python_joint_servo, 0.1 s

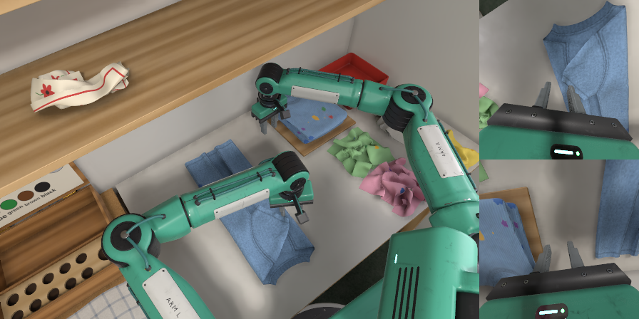R joints 95 29 -94 70 95 -90 35, 726 -200 84, 0 1 -100, -10 99 1, 34. L joints 98 12 -91 110 98 -83 68, 432 -73 90, -3 -7 -100, 48 87 -8, 34. Torso joints 474. Base. Camera 120 223 938, 52 -26 -81, -52 -85 -7
right.servo_j([1.663, 0.506, -1.633, 1.220, 1.656, -1.576, 0.608])
right.gripper.move(0.034)
left.servo_j([1.709, 0.208, -1.596, 1.911, 1.717, -1.452, 1.194])
left.gripper.move(0.034)
torso.move(0.474)
base.move(0.000, 0.000, 0.000)

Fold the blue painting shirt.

right.servo_j([1.656, 0.487, -1.621, 1.200, 1.648, -1.575, 0.469])
left.servo_j([1.704, 0.299, -1.596, 1.921, 1.718, -1.491, 1.018])
